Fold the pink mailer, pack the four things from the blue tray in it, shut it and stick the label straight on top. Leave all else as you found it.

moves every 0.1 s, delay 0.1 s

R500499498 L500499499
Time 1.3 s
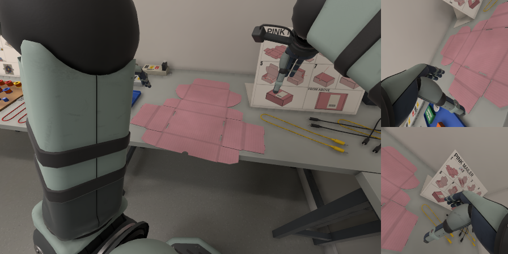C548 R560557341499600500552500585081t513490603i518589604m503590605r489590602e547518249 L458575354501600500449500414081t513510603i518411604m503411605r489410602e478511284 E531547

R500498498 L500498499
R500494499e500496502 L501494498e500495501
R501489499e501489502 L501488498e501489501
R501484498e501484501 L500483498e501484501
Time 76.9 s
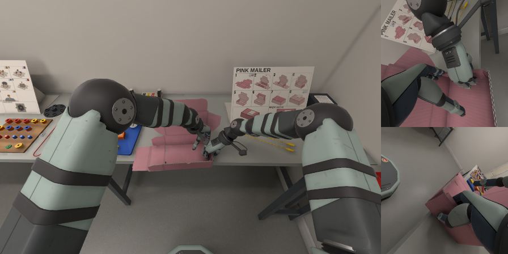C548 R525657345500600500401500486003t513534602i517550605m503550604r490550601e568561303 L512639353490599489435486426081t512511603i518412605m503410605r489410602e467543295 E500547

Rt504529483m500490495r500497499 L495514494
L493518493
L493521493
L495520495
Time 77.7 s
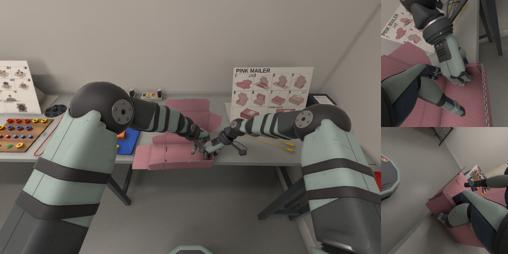C548 R525657347500600501401500486003t512534603i516550605m503550604r490549601e568562305 L511644353495600495433493426081t512511603i518405602m503410605r489410602e465545299 E500547

Li499512504
Li498515505
Li497517506
Ri501479490m501489495r500497499 Li497519506
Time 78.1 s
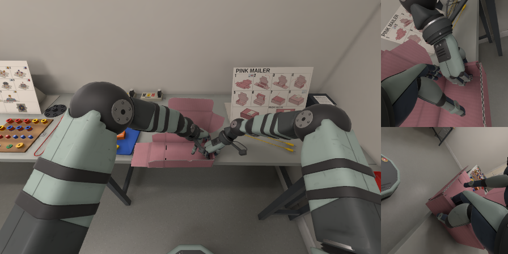C548 R525657347500600501401500486004t512534603i516550605m503550604r490549601e568562305 L511644353496600495433493426081t512511603i520403601m503410605r489410602e465545299 E500547

L495516497494499506500i497520507
Li497521506
Li497521506
Rt505527485i501481491 L495515496i498520505
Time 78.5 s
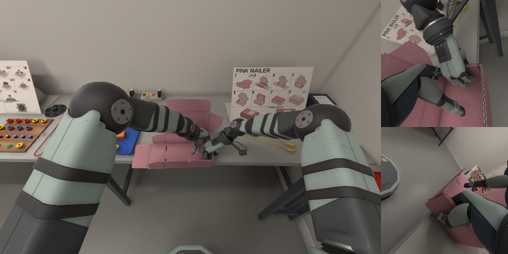C548 R525657347500600501401500486003t512534603i516550605m504550604r489549601e568562305 L512644353496600495433494426081t512511603i518407603m503410605r489410602e465545299 E500547

Rt504522489i501484493m500491494 L498506498494501506500i499519505
Rt503519492i502485494m500491495 L501495500494502506500i499519505
Rt503516493i502486494m500492495r500498499 L503485502495503505500
R501500498500501500500t501514494i499487495m500493496 L504479502497503504500i500511502
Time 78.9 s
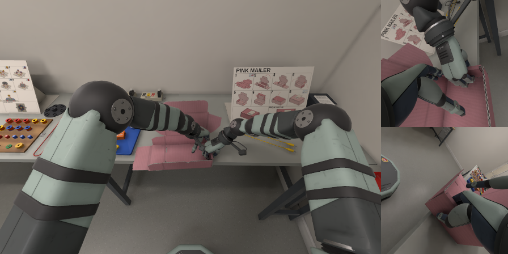C548 R524657346500600500401500486004t513534603i518550605m504550604r489549601e568561304 L512642353494600493432490427081t512511603i516417606m503410605r489410602e465544297 E500547

R505500497500502500500t500514495i498489496 L504483501499502502500i501490498
R509501496500503500500t500513496m500494497 L501494499i502485496
R510501497500503500500t500512496r501499500 Li502486496
R510501497500503500500 Li501493498
